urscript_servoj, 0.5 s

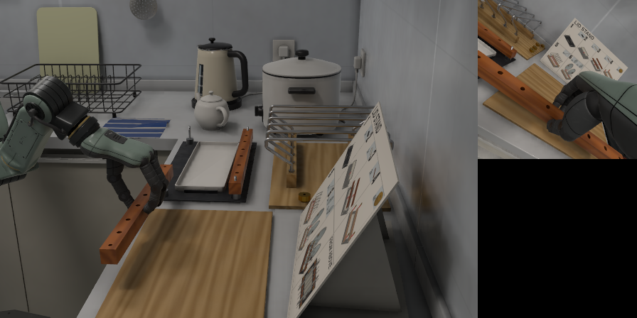R joints 58 22 109 28 -93 -30, 484 -428 92, 14 -6 -99, 95 -28 15, 22, tips 20 35 148, 27 76 150, 5 77 149, -16 77 145. Torso joints 549. Base. Camera 466 -1538 583, 18 92 -35, 98 -19 -1
servoj([1.0150, 0.3901, 1.9079, 0.4912, -1.6287, -0.5308])
rq_move(206)
set_thumb([0.020, 0.035, 0.148])
set_index([0.027, 0.076, 0.150])
set_middle([0.005, 0.077, 0.149])
set_ring([-0.016, 0.077, 0.145])
set_torso([0.549])
set_base([0.000, 0.000, 0.0000])

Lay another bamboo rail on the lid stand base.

servoj([0.7794, 0.2505, 2.1487, 0.3494, -1.6556, -0.3397])
rq_move(239)
set_thumb([0.021, 0.061, 0.140])
set_index([0.027, 0.060, 0.144])
set_middle([0.005, 0.070, 0.147])
set_ring([-0.016, 0.075, 0.145])
set_base([0.000, 0.000, -0.0001])
